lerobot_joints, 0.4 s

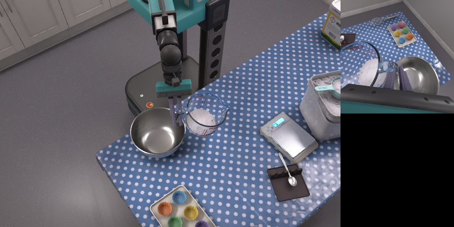R joints -62 93 56 0 -63 7, 383 629 190, 24 45 -86, 83 -55 -5, 13. Torso joints 629. Camera 777 1215 1282, -30 -48 -82, -81 58 -4
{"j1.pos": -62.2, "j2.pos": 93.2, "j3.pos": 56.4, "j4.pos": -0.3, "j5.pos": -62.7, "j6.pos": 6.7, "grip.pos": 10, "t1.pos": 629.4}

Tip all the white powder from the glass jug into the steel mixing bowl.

{"j1.pos": -54.9, "j2.pos": 95.6, "j3.pos": 48.1, "j4.pos": -2.8, "j5.pos": -65.0, "j6.pos": -0.2, "grip.pos": 0, "t1.pos": 629.7}
